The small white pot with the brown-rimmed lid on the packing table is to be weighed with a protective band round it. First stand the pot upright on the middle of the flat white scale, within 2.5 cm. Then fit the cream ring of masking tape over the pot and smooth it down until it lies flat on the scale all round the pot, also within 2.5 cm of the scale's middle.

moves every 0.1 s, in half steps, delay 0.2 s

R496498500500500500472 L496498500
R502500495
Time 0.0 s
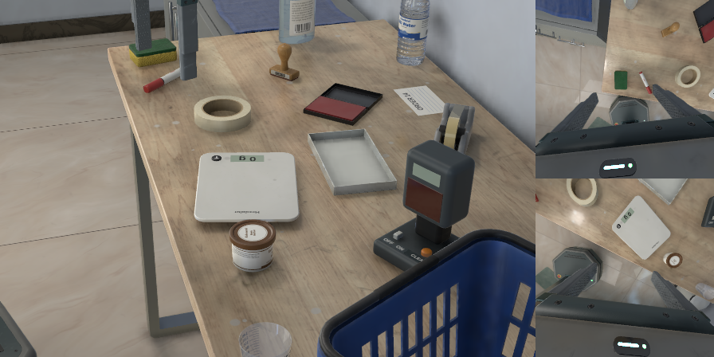C531 R461635569500600500557500418128e403569506 L447628716500600500557500418128e364573731

R508506485
R524518464
R540532443
R554544423
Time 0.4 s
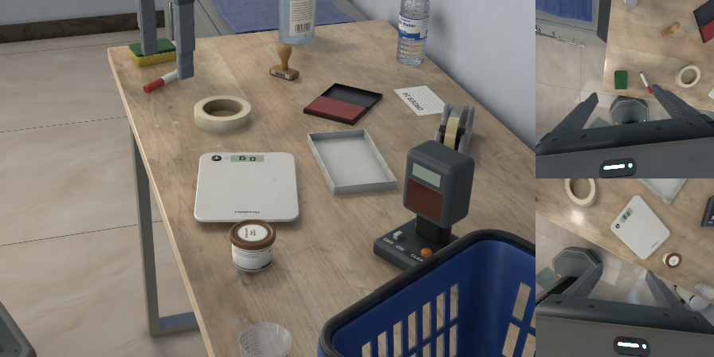C531 R463636568500600500557500418100e404570506 L447628716500600500557500418128e364573731

R562550412
R566554406
R568554402
R568556402
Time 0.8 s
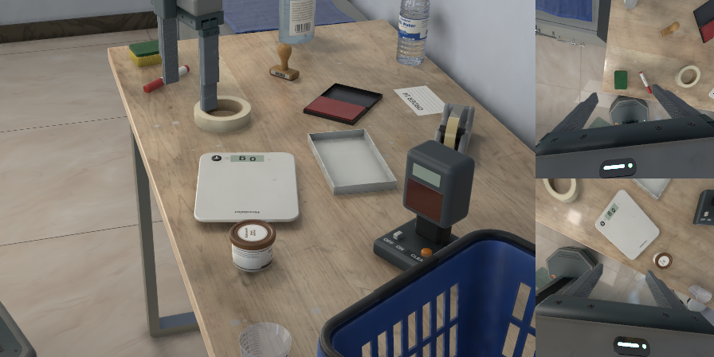C531 R473644554499600501557501418100e405578502 L447628716500600500557500418128e364573730

R567560405
R563572410
R560580416e527546508
R548590429
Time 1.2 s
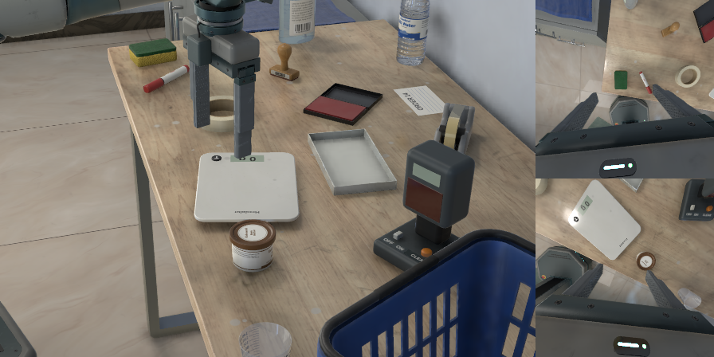C531 R485655538499600501557501418100e408588501 L447628716500600500557500418128e364573731

R536594444
R521584464
R510564481
R502538492
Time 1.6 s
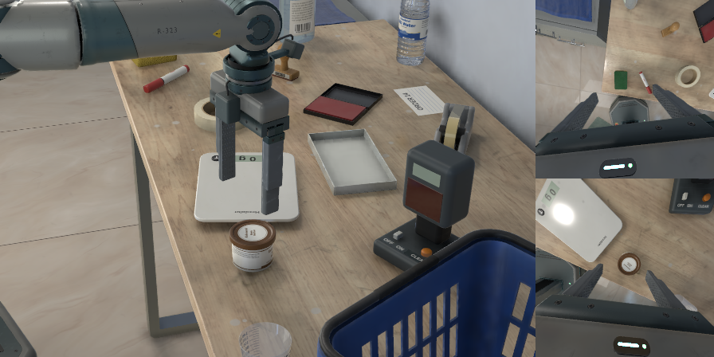C531 R494671526499600501557501418100e412597502 L447628716500600500557500418128e363573731

hold
R495502498
hold
hold
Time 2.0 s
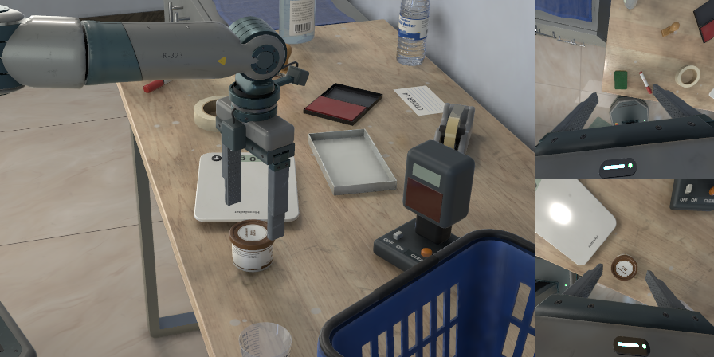C531 R496678524500600500557500418100e413601502 L447628716500600500557500418128e363573731

hold
hold
R491508500
R491522500
R491544500
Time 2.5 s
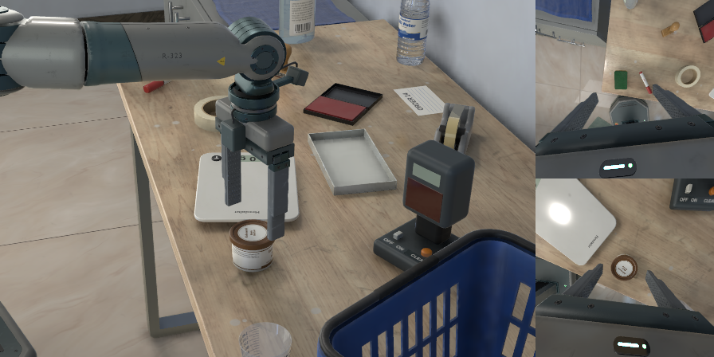C531 R496678524500600500557500418100e413601502 L447628716500600500557500418128e363573731

R493556499
R493552499
R493536499
R493516499
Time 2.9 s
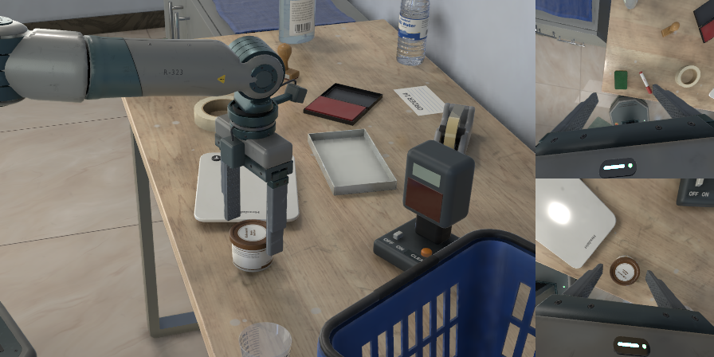C531 R495686524500600500557500418100e413605502 L447628716500600500557500418128e363573731

hold
hold
hold
hold
R493496499500500500467
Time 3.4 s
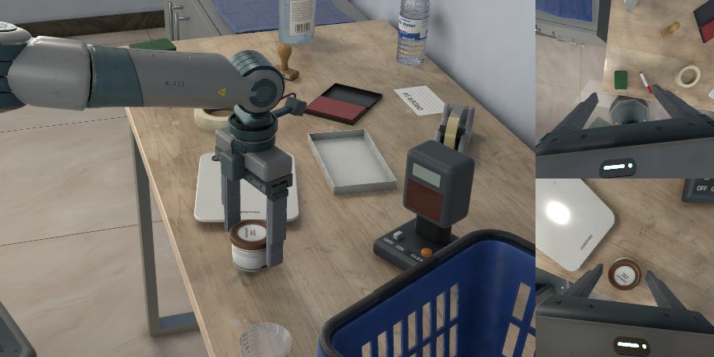C531 R495690524500600500557500418100e414606502 L447628716500600500557500418128e363573731

hold
hold
hold
R493494499
R493482499499500498496
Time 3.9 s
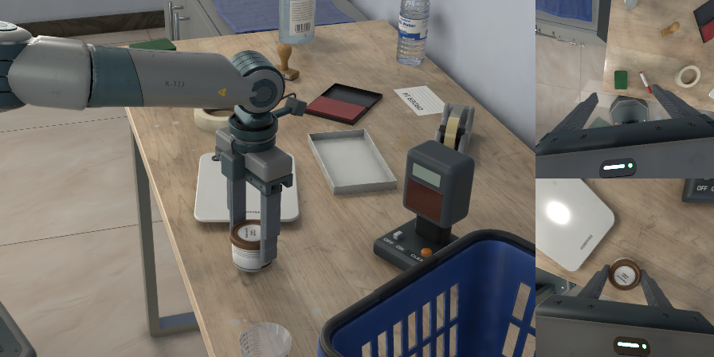C531 R495690524500600500557500418070e414606502 L447628716500600500557500418128e363573731

R492466502499500498505
R492438511
R489420526
R488428563e517438523
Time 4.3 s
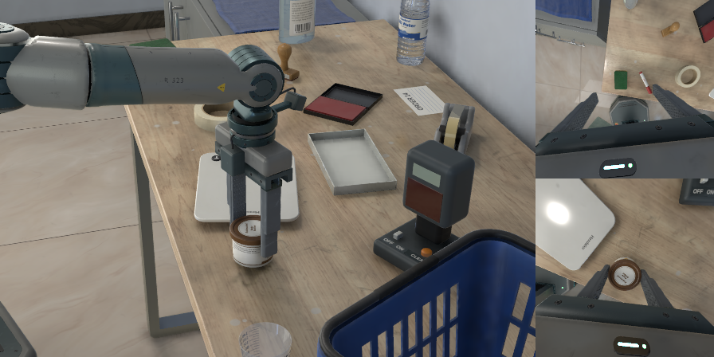C531 R495687524500600500557500418070e413606502 L447628716500600500557500418128e363573731

R486454598e526428536
R486480623
R487492634
R488498635503500501500
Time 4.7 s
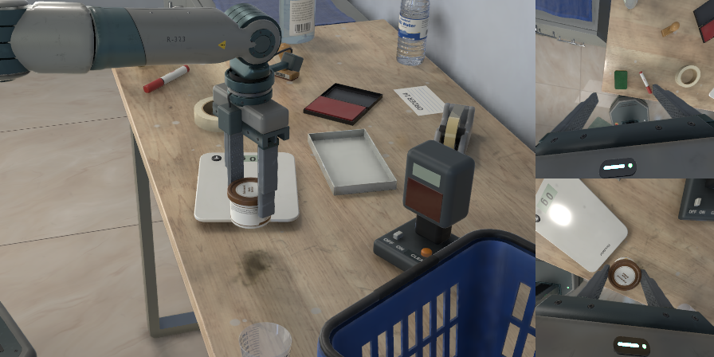C531 R494677536500600499557499418070e415597504 L447628716500600500557500418128e363573731

R489500633
R490508626
R490516612
R492524579
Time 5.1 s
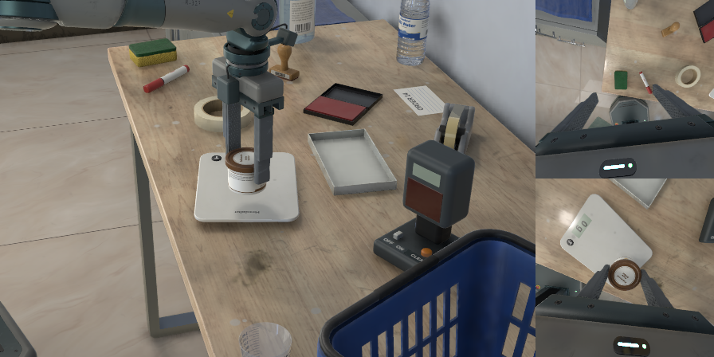C531 R493677559500600499557499418070e422586515 L447628716500600500557500418128e364573731

R495526546
R497518520
hold
hold
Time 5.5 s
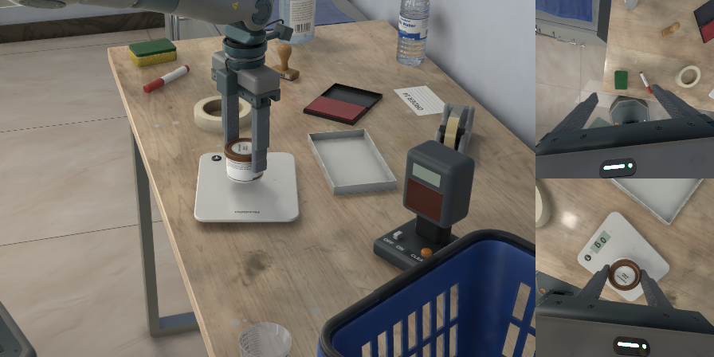C531 R492681573500600499557500418070e428582525 L447628716500600500557500418128e363573731

hold
hold
R497496499
hold
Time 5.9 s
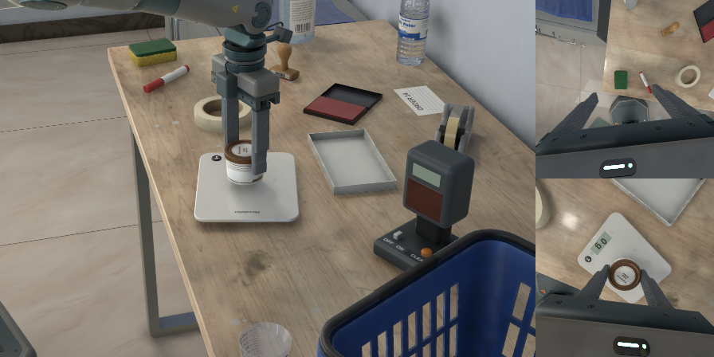C531 R492682573500600500557500418070e429582525 L447628716500600500557500418128e363573731

R495494498
hold
hold
hold
hold
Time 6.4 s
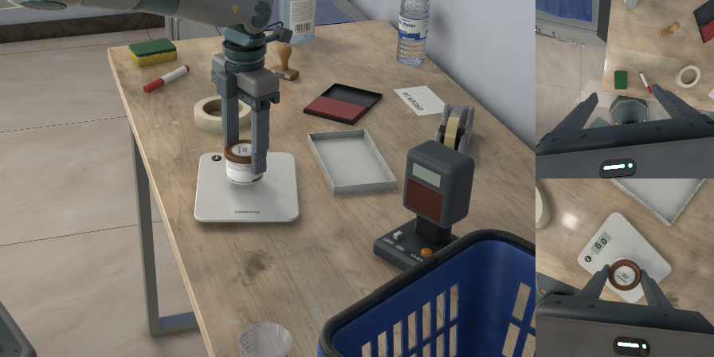C531 R492682573500600500557500418070e428582525 L447628716500600500557500418128e363573731

R497506499
R497516499
R497520499
R496516500
R496508502
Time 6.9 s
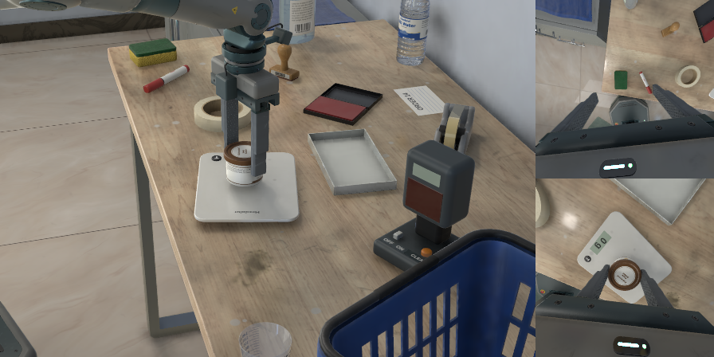C531 R492683573500600500557500418070e429583525 L447628716500600500557500418128e363573731

hold
hold
R497498499
hold
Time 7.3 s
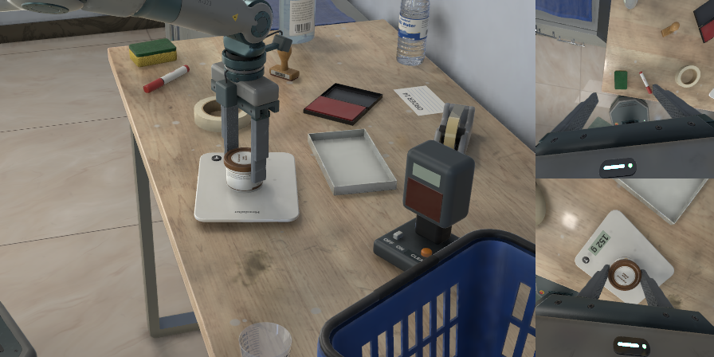C531 R492686573500600500557500418070e429583525 L447628716500600500557500418128e363573731

R497498499500500500526
hold
hold
hold
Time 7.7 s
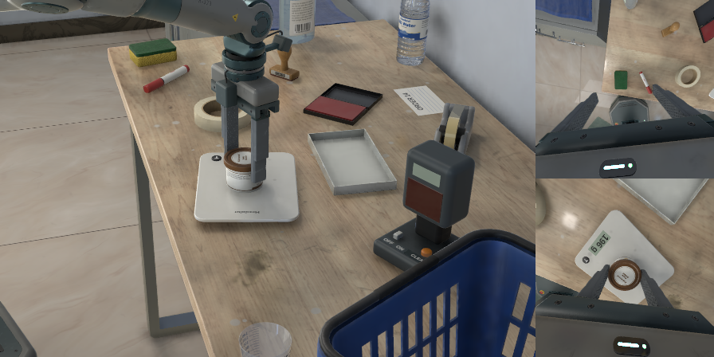C531 R492686573500600500557500418070e429583525 L447628716500600500557500418128e363573731

R496494500499500498532
R496484500
R496468502
R494440514
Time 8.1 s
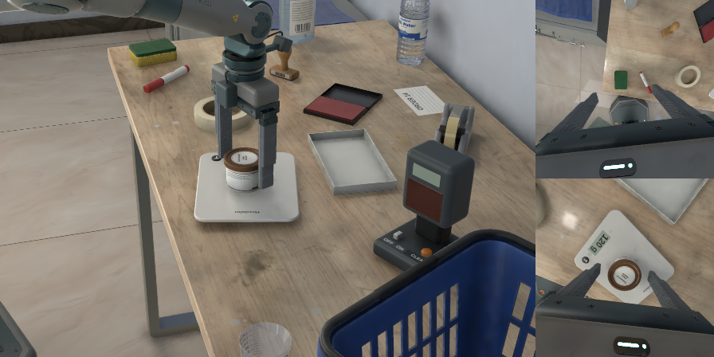C531 R492686573500600500557500418126e429583525 L447628716500600500557500418128e363573731

R493422533
R487430568
R478456600
R475482624
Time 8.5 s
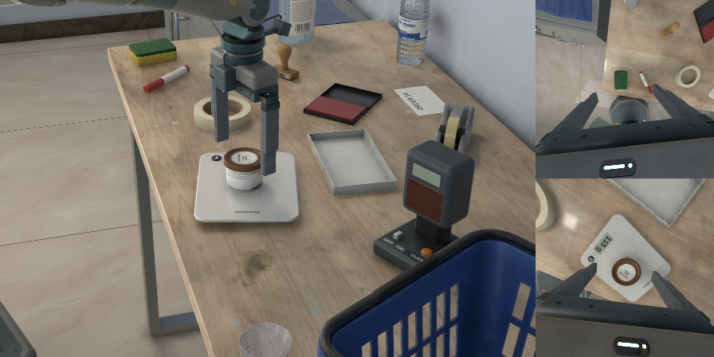C531 R491678575500600500557500418128e428580525 L447628716500600500557500418128e363573731

R475496631
R476502633
R475502631
R473502632
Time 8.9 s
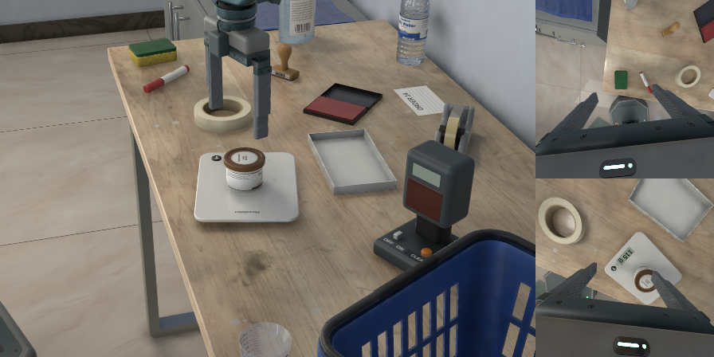C531 R488672595500600499557499418128e432572538 L447628716500600500557500418128e364573731

R473502632
R473506632
R476514629
R479534613
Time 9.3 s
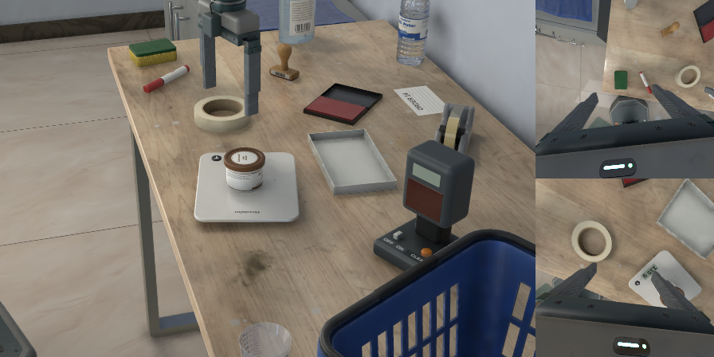C531 R484673618500600499557499418128e438568557 L447628716500600500557500418128e363573731

R481552592e528542578
R488554558e527552547
R492546527e519542524
R497526506
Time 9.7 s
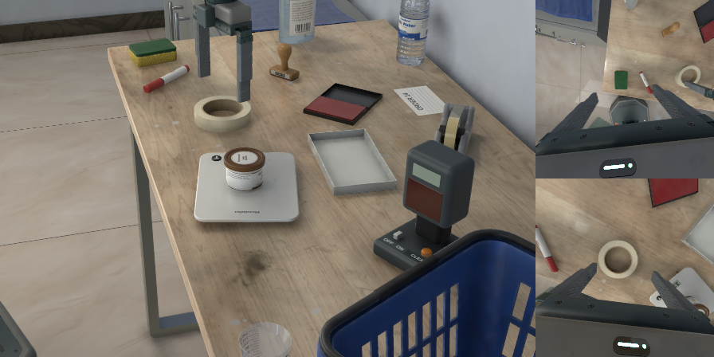C531 R481679639500600499557499418128e442569575 L447628716500600500557500418128e364573731

hold
hold
hold
hold
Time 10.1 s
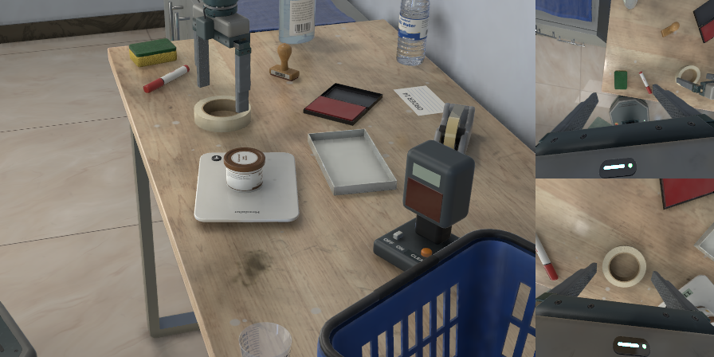C531 R480685642500600499557500418128e444574577 L447628716500600500557500418128e363573730

R498508501
R496520502
R496538502
R498548501
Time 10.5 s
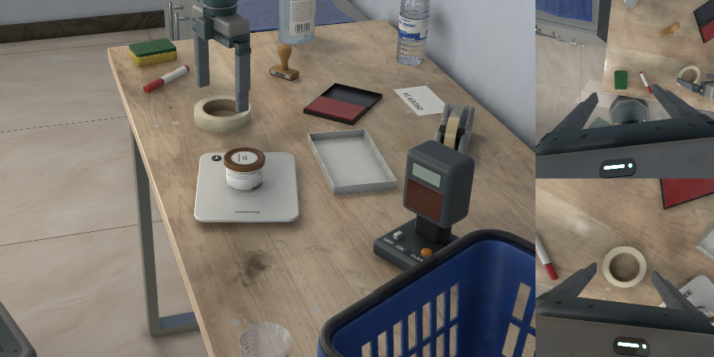C531 R480686642500600500557500418128e444574577 L447628716500600500557500418128e363573730

R497544499
R497530499
R496516502
hold
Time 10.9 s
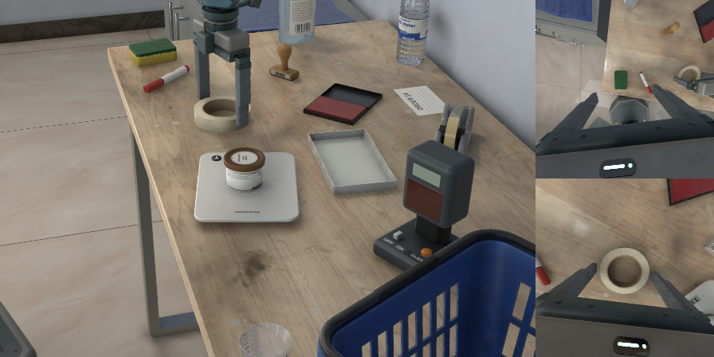C531 R480693642500600499557500418128e446578579 L447628716500600500557500418128e364573730

hold
hold
hold
hold
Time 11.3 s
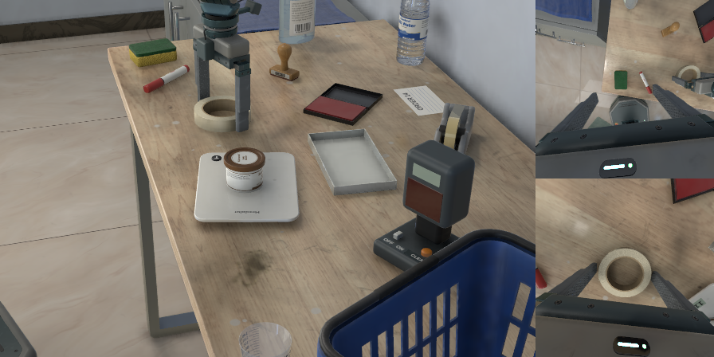C531 R480696642500600500557500418128e446580580 L447628716500600500557500418128e363573731

R497496499500500500476
hold
hold
hold
R497490499
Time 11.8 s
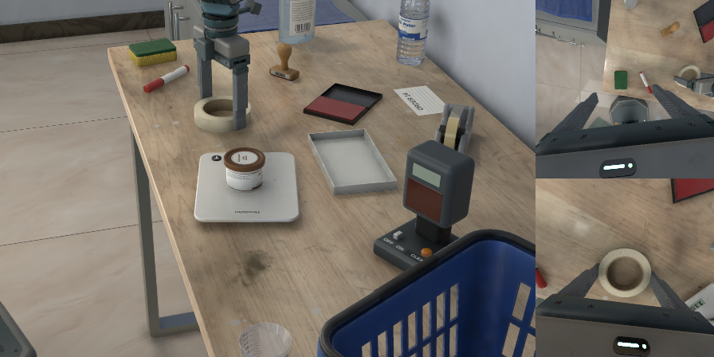C531 R480696642500600500557500418110e446580580 L447628716500600500557500418128e364573730

R497476499500500500492
R496450497
R498418492
R502400474
R507396444
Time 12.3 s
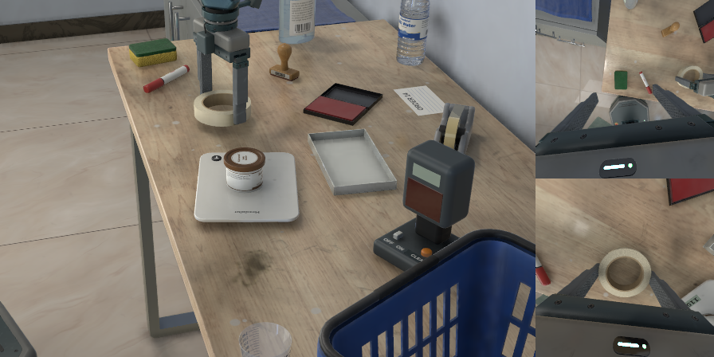C531 R480691642500600500557500418109e446578579 L447628716500600500557500418128e363573731

R512412412
R515436388
R516462373
R518480368
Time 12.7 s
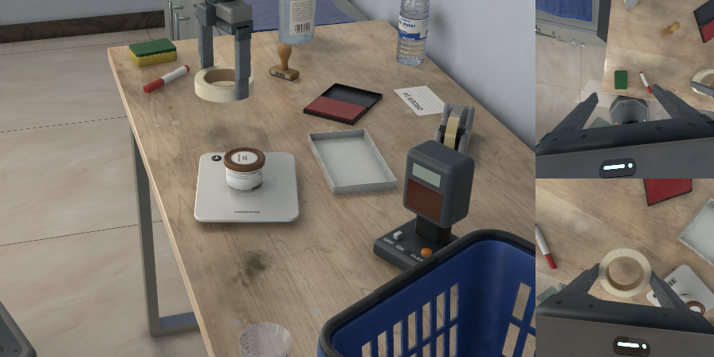C531 R482674631500600500557500418109e441570567 L447628716500600500557500418128e363573731

R520490367
R520496367
R519498365
R519498365
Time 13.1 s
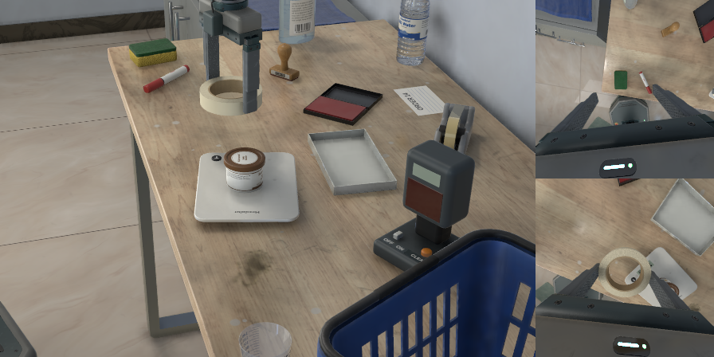C531 R486671608500600500557500418109e436572547 L447628716500600500557500418128e364573731

R519500370
R518506377
R514514402
R508522434
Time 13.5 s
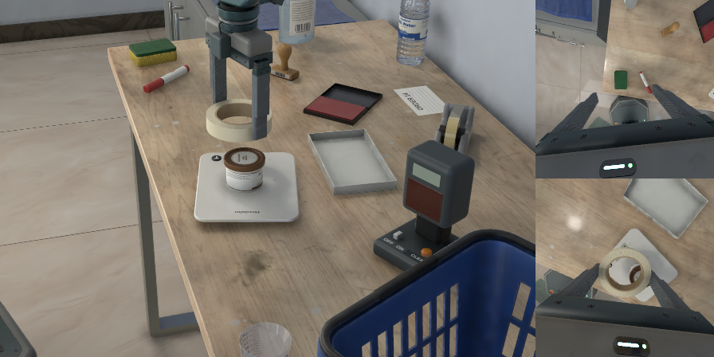C531 R490671584500600500557501418109e430578530 L447628716500600500557500418128e363573731

R503520467
hold
hold
hold
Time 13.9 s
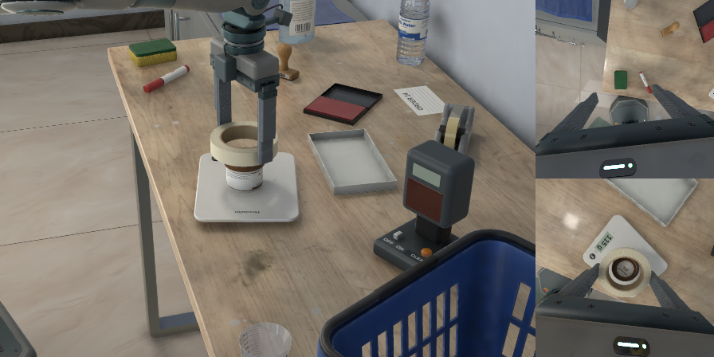C531 R492675573500600500557500418109e427583522 L447628716500600500557500418128e363573731

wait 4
R496496502
hold
hold
R496504502
R496512502
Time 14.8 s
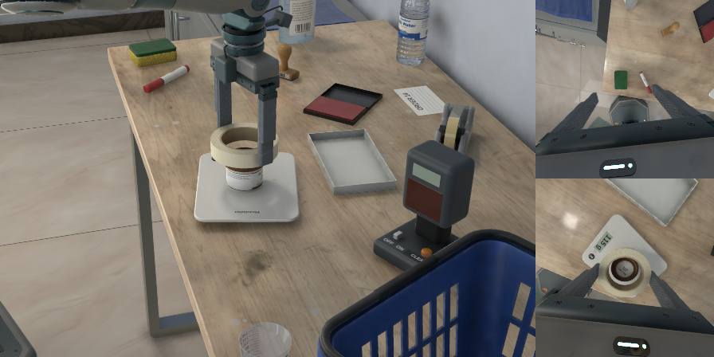C531 R492675573500600500557500418109e427584522 L447628716500600500557500418128e363573731

R496518500
R497522499
R497532499
R497544499
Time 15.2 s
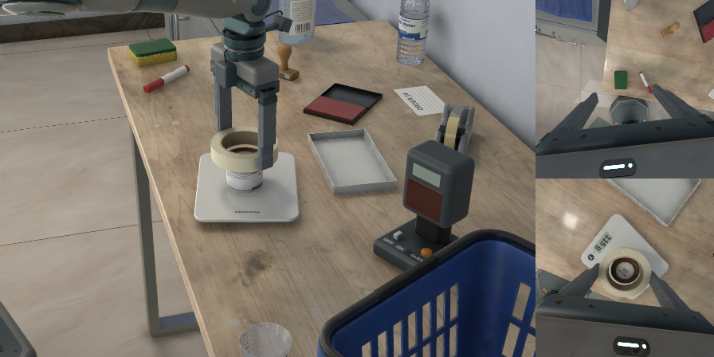C531 R492678573500600500557500418109e427584522 L447628716500600500557500418128e363573731

R496550500
R496552500
R496542500
R498530501
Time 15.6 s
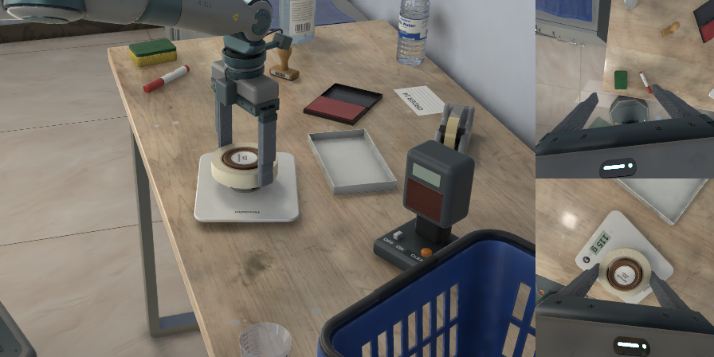C531 R492686573500600499557500418109e429586523 L447628716500600500557500418128e363573731

R498514501
hold
hold
hold
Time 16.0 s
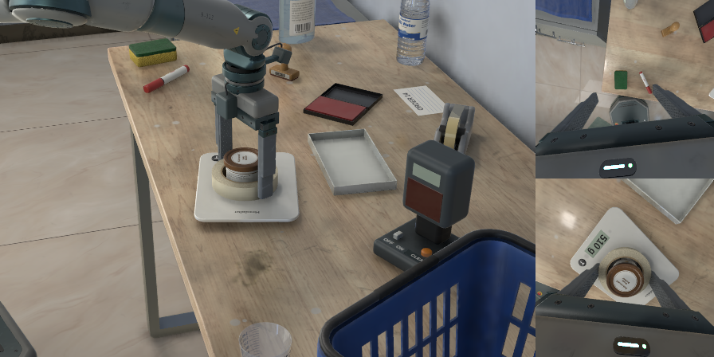C531 R492691573500600499557500418109e431588525 L447628716500600500557500418128e363573731

hold
R496502497502500499519
hold
hold
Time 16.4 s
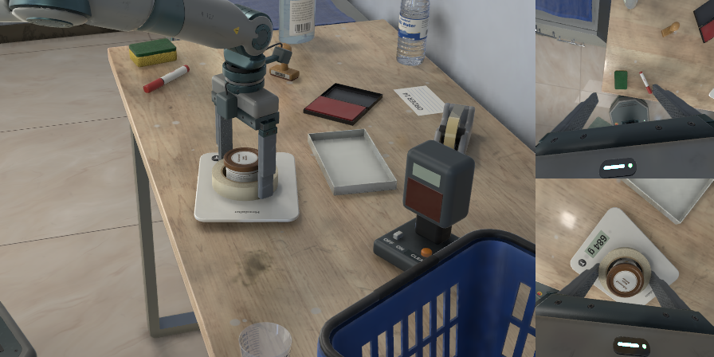C531 R492691573500600500557500418109e431588525 L447628716500600500557500418128e364573731

hold
R496488502
R496474502
R496448502
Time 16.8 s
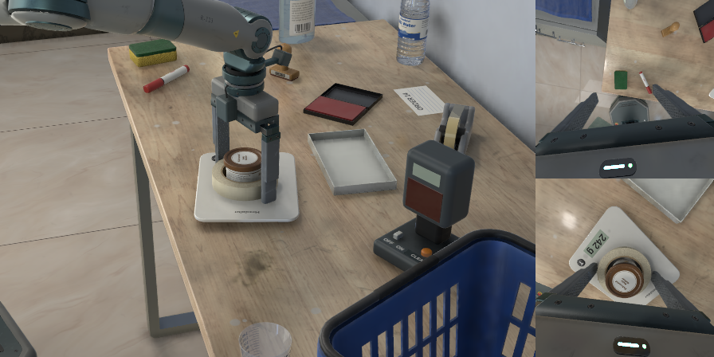C531 R492692573500600500557500418128e430589524 L447628716500600500557500418128e364573731

R497416499
R497392499
R496380500
R496392502
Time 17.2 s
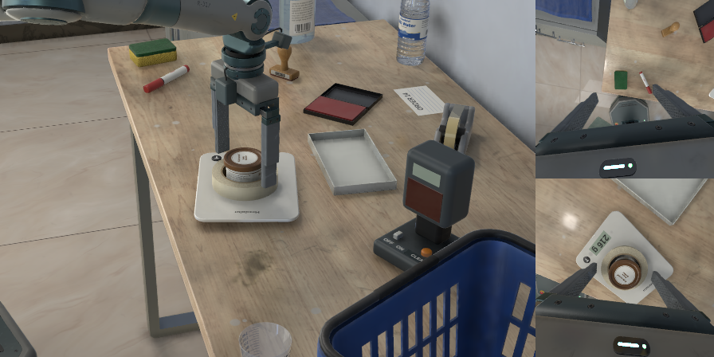C531 R492682573500600500557500418128e429587523 L447628716500600500557500418128e363573731

R496416502
R498448501
hold
hold
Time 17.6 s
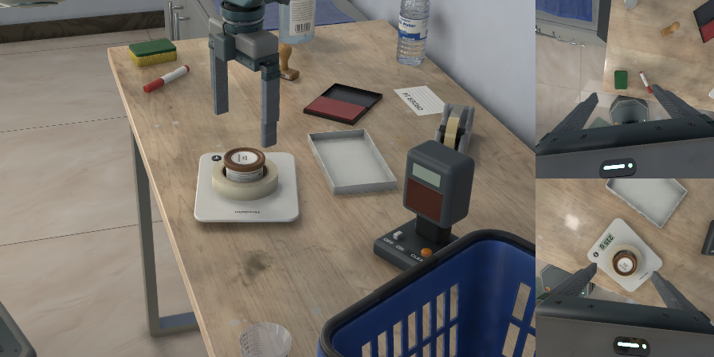C531 R492665573500600500557500418128e425581521 L447628716500600500557500418128e363573731

R496496500
hold
hold
hold
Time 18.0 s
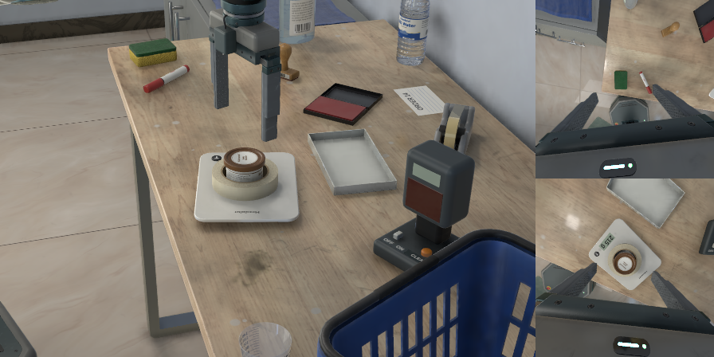C531 R492663573500600500557500418128e425580521 L447628716500600500557500418128e364573731

hold
hold
hold
hold
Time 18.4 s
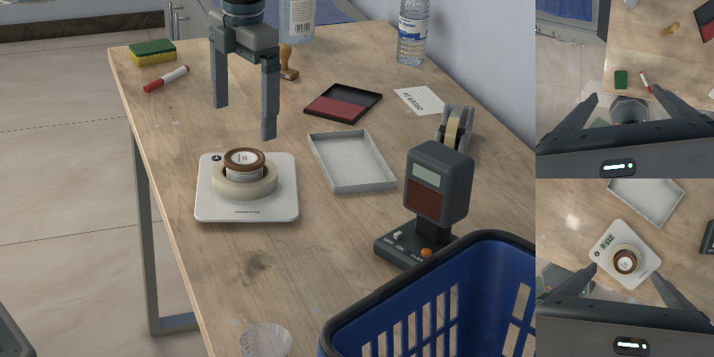C531 R492663573500600500557500418128e425580521 L447628716500600500557500418128e363573731

hold
hold
hold
hold
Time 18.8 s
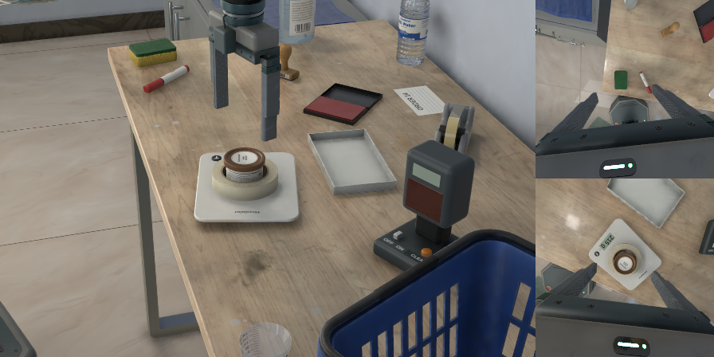C531 R492663573500600500557500418128e425580521 L447628716500600500557500418128e363573731

done
